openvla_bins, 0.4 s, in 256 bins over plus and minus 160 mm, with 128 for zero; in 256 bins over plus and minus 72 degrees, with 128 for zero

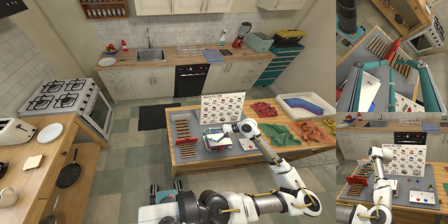R 289 178 861, -68 34 65, -15 -93 34, 26, tips 0 -19 199, 16 10 200, -17 9 200. Base. Camera 997, -1 -61 -79

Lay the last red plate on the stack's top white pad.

88 135 154 108 131 129 37 128 128 128 128 128 128 128 128 128 128 128 128
